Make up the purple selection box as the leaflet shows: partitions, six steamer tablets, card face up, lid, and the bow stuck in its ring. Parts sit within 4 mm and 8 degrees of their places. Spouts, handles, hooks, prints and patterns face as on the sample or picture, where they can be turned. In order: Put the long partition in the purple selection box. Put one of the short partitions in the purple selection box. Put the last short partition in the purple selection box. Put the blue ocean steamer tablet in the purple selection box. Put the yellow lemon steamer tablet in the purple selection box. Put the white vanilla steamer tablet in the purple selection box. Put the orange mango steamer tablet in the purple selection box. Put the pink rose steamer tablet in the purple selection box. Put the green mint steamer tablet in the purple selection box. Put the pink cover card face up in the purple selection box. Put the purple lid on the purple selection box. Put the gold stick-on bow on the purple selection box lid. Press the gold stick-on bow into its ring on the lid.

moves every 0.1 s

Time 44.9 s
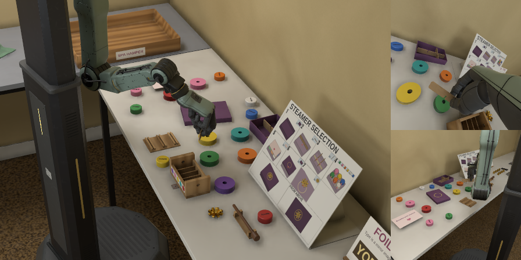C534 R508816722501600500596499473000t520548648i530565650m508565649r487552567e410788771

R551500500499519499500
R551502504499519498500
R551503510499519498500
R550504515499519499500
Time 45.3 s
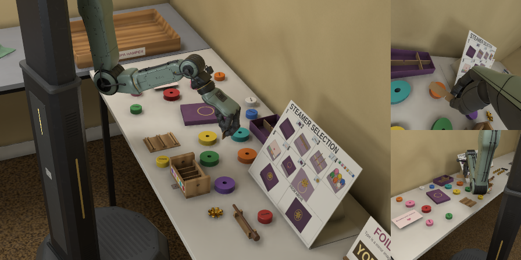C534 R530816724502600500584498446000t520548648i530565650m508565649r487552567e424787764

R549506522499519499500
R546508528499518499500
R542508533499518499500
R538509538499517499500
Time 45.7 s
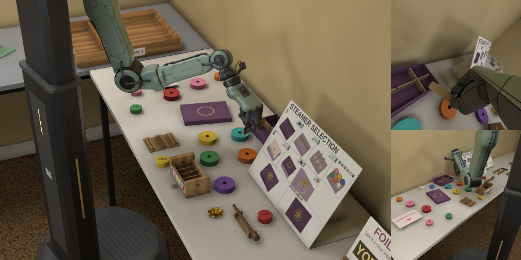C534 R550819736502600498566497425000t520548648i530565650m508565649r487552567e443784765

R533510542499516499500
R528512543500515499500t501516494i499491496m500493497
R522513540500513499500
R516512534500510500500
